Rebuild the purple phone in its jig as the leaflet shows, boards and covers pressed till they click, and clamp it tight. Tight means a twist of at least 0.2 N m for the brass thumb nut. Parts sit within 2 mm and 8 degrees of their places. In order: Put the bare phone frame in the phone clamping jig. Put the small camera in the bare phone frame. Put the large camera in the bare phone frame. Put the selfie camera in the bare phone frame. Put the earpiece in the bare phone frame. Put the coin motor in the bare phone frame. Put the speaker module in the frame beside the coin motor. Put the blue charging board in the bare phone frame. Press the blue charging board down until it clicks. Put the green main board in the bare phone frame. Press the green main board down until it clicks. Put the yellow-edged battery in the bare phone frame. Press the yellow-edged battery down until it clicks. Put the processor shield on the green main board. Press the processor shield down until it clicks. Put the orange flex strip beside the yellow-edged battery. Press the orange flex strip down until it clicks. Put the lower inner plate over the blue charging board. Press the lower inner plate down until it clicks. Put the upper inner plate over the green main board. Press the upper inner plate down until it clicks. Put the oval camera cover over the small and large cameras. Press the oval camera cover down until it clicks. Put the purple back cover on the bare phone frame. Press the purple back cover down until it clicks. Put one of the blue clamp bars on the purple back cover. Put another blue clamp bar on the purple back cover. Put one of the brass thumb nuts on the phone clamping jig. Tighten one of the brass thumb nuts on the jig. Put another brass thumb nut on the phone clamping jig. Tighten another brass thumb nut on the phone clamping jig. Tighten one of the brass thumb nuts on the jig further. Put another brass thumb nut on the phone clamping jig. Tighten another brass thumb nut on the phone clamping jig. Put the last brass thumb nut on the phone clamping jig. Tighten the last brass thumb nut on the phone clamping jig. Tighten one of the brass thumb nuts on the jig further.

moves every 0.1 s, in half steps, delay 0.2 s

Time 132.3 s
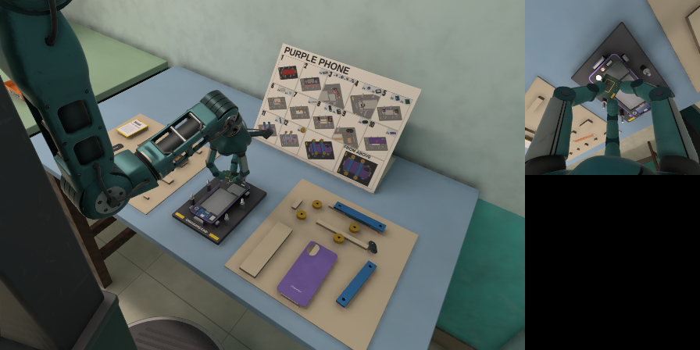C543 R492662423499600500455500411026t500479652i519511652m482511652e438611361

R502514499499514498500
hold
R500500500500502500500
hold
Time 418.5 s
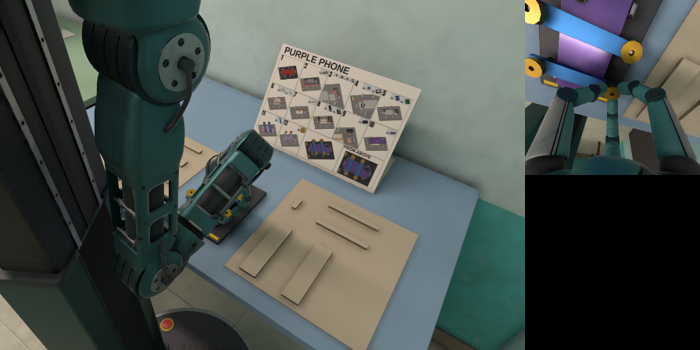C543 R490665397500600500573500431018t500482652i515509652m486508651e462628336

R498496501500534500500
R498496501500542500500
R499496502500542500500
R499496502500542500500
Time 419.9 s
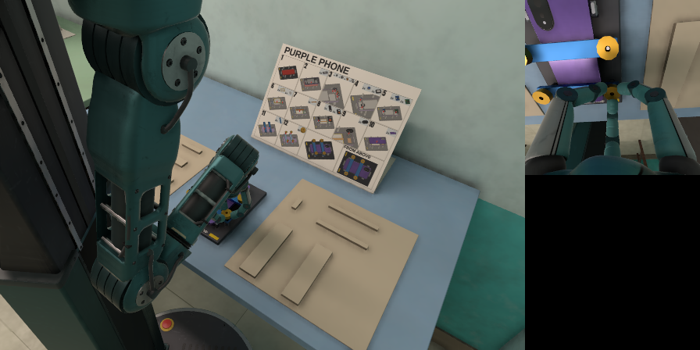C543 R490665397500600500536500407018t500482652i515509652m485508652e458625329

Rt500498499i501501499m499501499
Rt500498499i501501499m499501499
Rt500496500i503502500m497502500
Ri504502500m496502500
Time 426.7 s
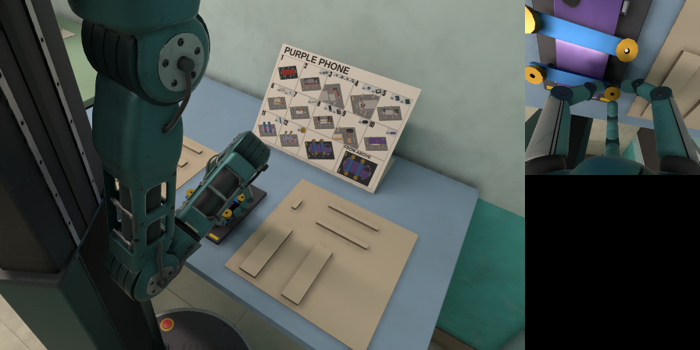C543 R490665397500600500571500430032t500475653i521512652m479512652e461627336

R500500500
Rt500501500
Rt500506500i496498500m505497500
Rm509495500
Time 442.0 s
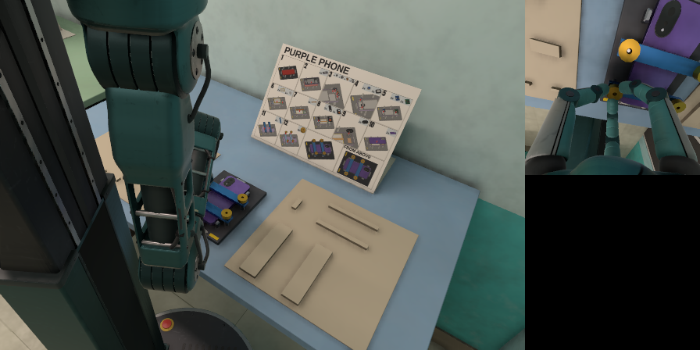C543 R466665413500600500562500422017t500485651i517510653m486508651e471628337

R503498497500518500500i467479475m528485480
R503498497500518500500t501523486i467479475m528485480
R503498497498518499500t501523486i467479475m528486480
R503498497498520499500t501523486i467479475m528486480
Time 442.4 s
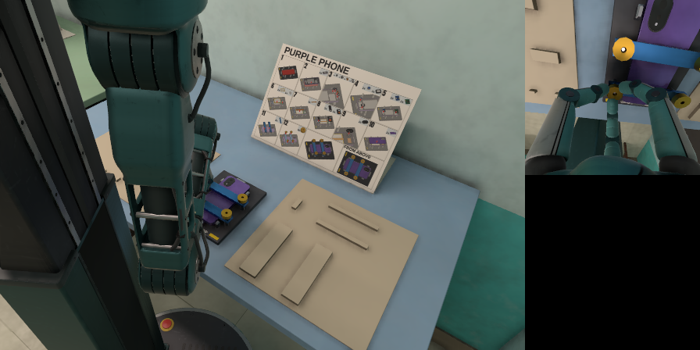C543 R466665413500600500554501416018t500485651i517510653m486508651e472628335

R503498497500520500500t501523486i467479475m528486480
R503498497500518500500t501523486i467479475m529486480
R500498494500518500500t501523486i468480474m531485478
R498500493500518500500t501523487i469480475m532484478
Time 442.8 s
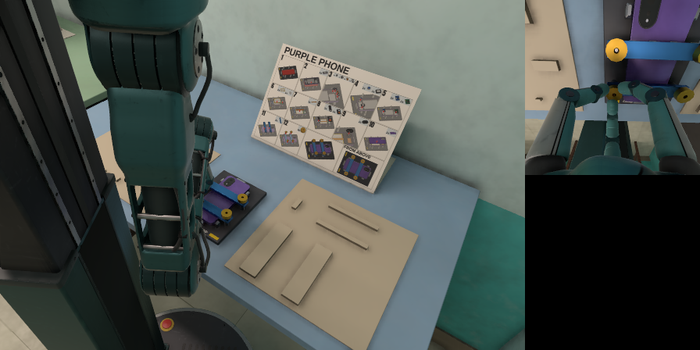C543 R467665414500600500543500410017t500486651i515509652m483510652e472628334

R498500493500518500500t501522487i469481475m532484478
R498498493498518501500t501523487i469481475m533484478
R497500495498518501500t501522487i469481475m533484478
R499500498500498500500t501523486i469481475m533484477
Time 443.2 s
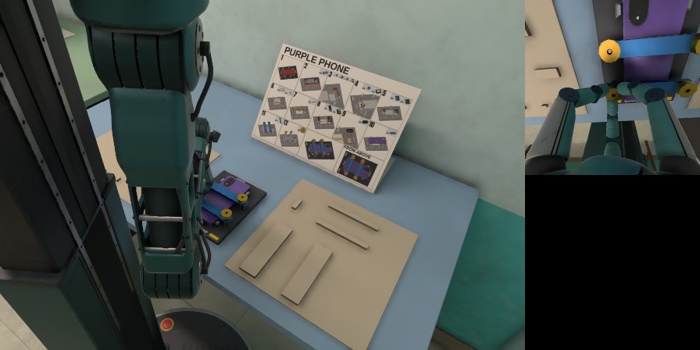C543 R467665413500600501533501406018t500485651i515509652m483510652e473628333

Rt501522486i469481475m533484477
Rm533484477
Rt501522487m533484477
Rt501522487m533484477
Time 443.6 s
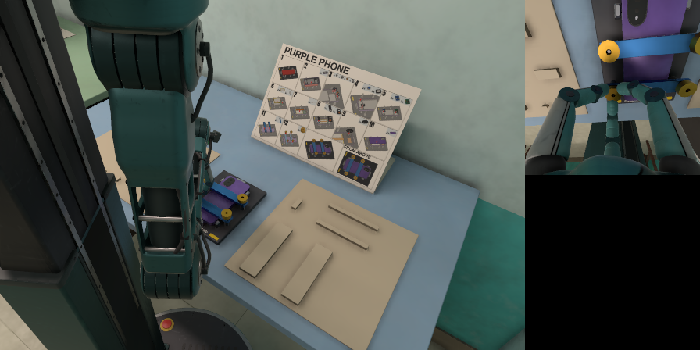C543 R467665414500600501535501406017t500486651i515508652m483510652e473628334

R500500500500500500500t501522487m534484477
Rt501522487m534484477
Rt501522487m534484477
Rt501522487m534484477
R500500500500500500500t501522487m534484476
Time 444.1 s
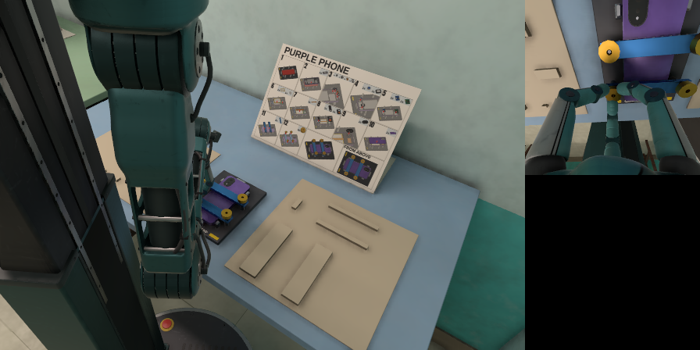C543 R467665414500600501535501406017t500486651i514508652m483510652e472628334

Rm534484476
Ri468483475m534484476
Ri468483475m534484476
Ri468483475m534484476
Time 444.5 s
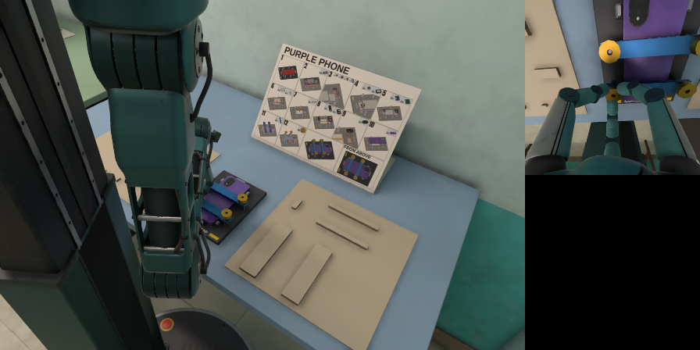C543 R467665414500600501536501407019t500485651i515509652m482511652e472628334

Rt500512494i482491490m519491490
Rt500499500i499500500m501500500
Ri501500500m499500500
Rt500499500i501501500m499500500
Rt500499499i501501499m499500499
Rt500498499i502501499m499501499
Rt500493500i505503499m496502499
Rt500493501i505503500m496502500
Ri503502501m498501501
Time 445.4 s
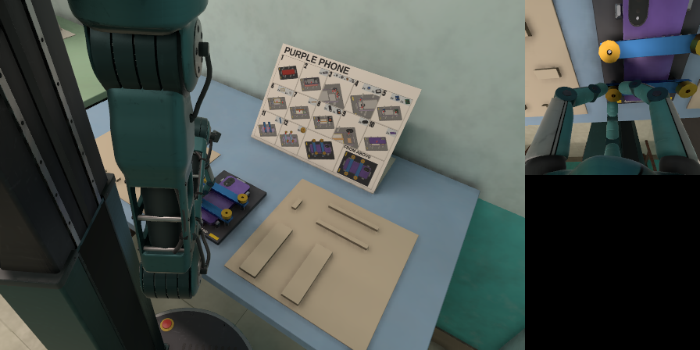C543 R467665414500600501535501406029t500479651i519511651m478513652e472628334

Rm501499501
R499496498t500499501
R498490493498502499500
R496470493498504499500t500493501i505503500m495503500
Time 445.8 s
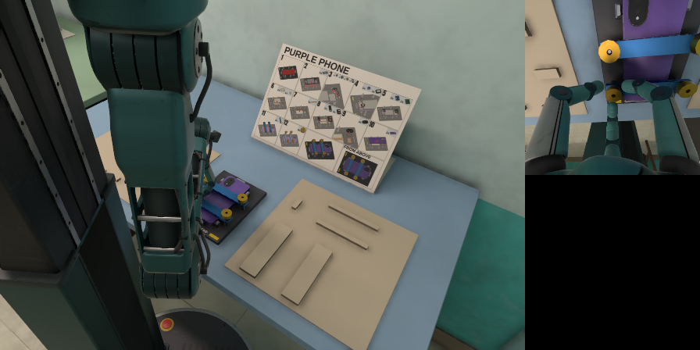C543 R467665413500600501535501406033t500476652i522512653m478513653e472628334

R497444497t500488500i510506500m490506500
R498424499t500486500i512507500m488507500
R500420500
R501422502
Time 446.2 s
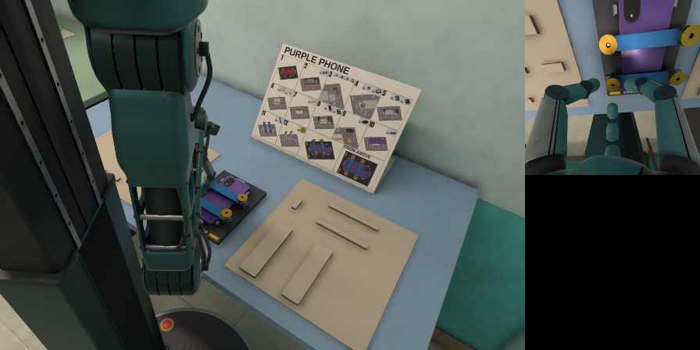C543 R466655412500600500534500406052t500465653i529517653m470517653e473628338

R501448502
R500478500
hold
R500500500
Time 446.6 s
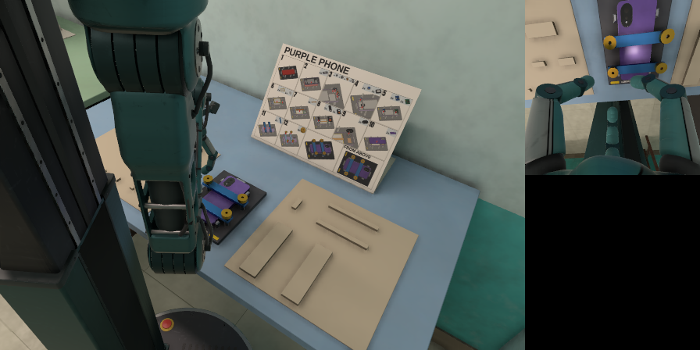C543 R466644413500600500533500406062t500460653i534520653m466520653e473629346

hold
hold
hold
hold
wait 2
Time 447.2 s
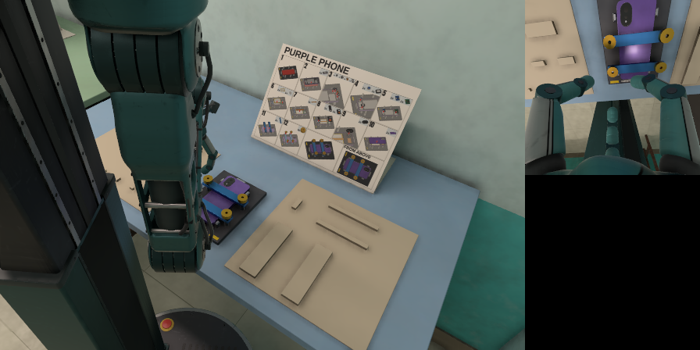C543 R466644413500600500534500406062t500460653i534520653m466520653e473629346

hold
hold
hold
hold
R502500501
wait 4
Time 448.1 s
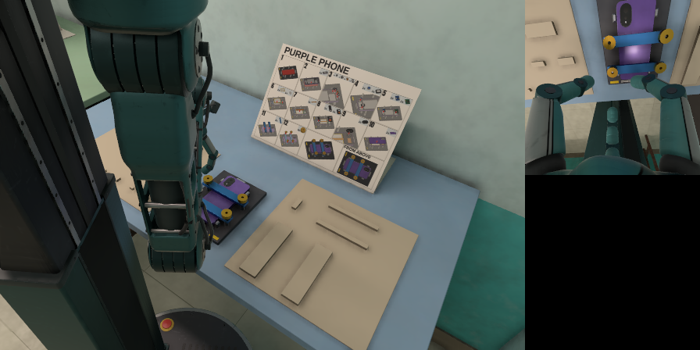C543 R467644413500600500534500406062t500460653i534520653m466520653e473629346

hold
hold
hold
hold
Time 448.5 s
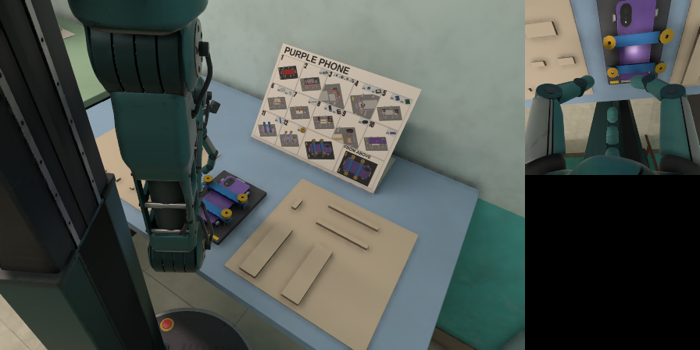C543 R467644413500600500534500406062t500460653i534520653m466520653e473629346

done
